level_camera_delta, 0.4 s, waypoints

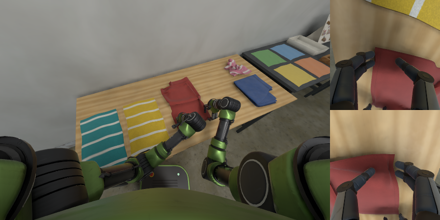R 312 698 402, -1 100 1, 40 1 -92, 44, tips 0 -31 145, 12 30 146, -12 30 146. L 110 697 302, -1 100 2, -49 -2 87, 45, tips 0 32 145, 12 -31 146, -12 -30 147. Base. Head 0 57. Camera 1530, 0 84 54, 100 0 0

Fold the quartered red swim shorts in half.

R499516502500500499501t500500500i500500500m500500500 L501516501499500499501t500501500i500500500m500500500 B500500500
